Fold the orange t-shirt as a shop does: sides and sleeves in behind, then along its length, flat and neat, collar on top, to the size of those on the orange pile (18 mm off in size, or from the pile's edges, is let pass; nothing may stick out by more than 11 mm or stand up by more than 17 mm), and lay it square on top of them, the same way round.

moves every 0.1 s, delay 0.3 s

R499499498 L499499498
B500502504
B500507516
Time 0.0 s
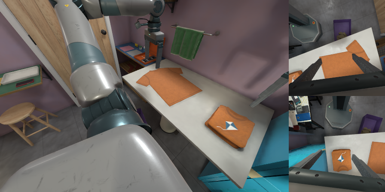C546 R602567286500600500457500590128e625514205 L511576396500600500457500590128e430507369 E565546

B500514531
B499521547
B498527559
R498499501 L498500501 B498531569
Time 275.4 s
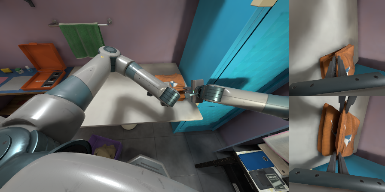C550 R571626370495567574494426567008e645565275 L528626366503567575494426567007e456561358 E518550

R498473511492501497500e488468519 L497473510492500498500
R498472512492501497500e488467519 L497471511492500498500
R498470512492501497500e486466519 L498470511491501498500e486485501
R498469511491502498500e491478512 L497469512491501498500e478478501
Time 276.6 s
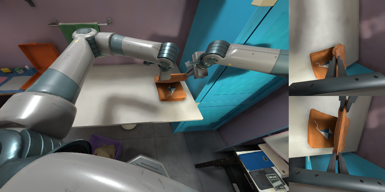C550 R570600380502584555492446584008e635539289 L527600376509583555492446584007e439544359 E518550

R495453502492501499500 L495454504492501499500
R491455500492501499500 L491456503492501499500e489476495
R483462496493502499500 L482463499492502500500e482481495
R475470492493503500500 L475470496493503499500
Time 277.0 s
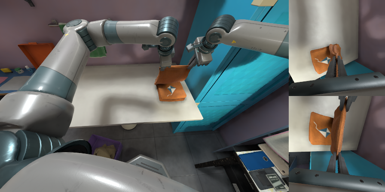C550 R570587383504589546491455589008e629530292 L527587378512588547492454589007e435537358 E518550

R465480486493505500500 L465480493493504500500
R458487483494505501500 L458487491494505500500
R454494479494506501500 L453493490494507500500
R452498477494507501500e469489516 L451497489495507500500
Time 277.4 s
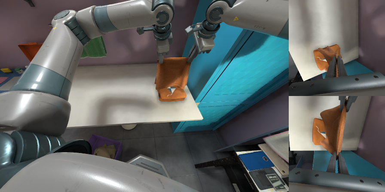C550 R564575382505592539493462592008e622521295 L521576378513591539494462592007e430530356 E518550

R452500476494508501500e468488515 L451500488495508500500
R453501476494508501500e466490516 L453502488495508501500
R454502476495508501500 L455502488495508501500
R456503476495508501500 L457503488495508502500
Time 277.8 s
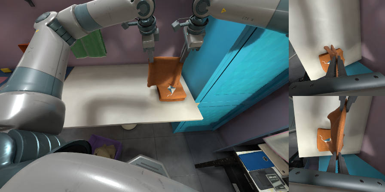C551 R550573376507594532500468595008e613517300 L507573376516593532500467595007e416531354 E518550

R457503476495508501500 L459503489495508502500
R458503476495508501500 L460503489495508502500
R459502477495508501500 L461503489496508502500
R459502477495508501500 L461503489496508502500
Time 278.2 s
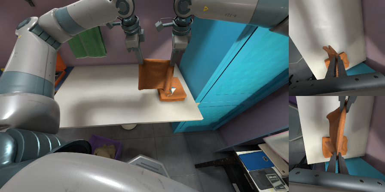C551 R536574369509596526509473596008e603514305 L493574372518595526509472596007e402534349 E518550

R459502478496508502500 L462502489497508502500e466506481
R460502479496507502500 L462502490497507502500e467505480
R461502480497507502500 L463502490497506502500
R461502481497506502500 L464502490497506502500
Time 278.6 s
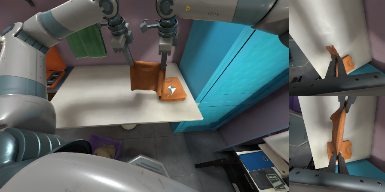C551 R523575362510597520517478596008e593512309 L481576369518596520518477596007e391537344 E518550

R461502482497506502500 L464501491497506502500
R462502483497505502500 L464501491497506502500
R463502483498505502500 L465501491497505502500
R464501484498505503500 L466501491498505502500
